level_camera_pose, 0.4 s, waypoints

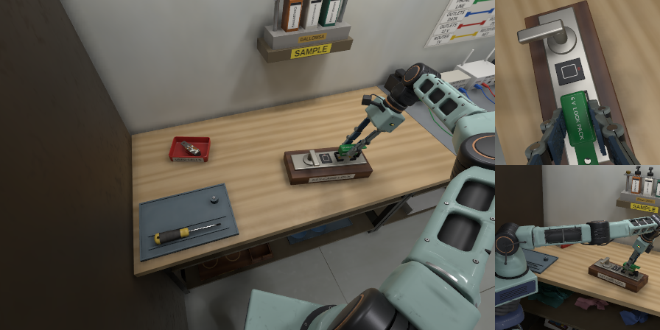R 364 623 587, -40 92 -4, -12 0 99, 31. Base. Head 12 51. Camera 735, 0 78 63, 100 0 0
R591656397460592496488500599031 B500500500 E500500

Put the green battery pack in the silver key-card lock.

R590658397460592496488500599000 E499500
